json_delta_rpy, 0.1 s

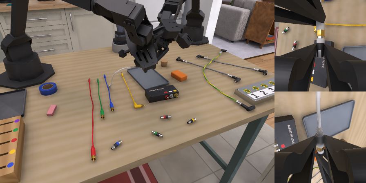R 418 -125 123, -41 38 -83, -88 9 47, 10. L 416 -82 114, 33 -56 -76, -88 11 -46, 9. Camera 871 -412 385, -71 42 -57, 51 86 1

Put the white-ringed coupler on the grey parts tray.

{"right": {"position": {"x": -0.7, "y": -1.8, "z": 0.2}, "rotation": {"roll": 0.0, "pitch": 0.0, "yaw": 0.2}, "grip": 0.00}, "left": {"position": {"x": -0.5, "y": 0.4, "z": 0.1}, "rotation": {"roll": 0.0, "pitch": 0.0, "yaw": -0.3}, "grip": 0.00}}
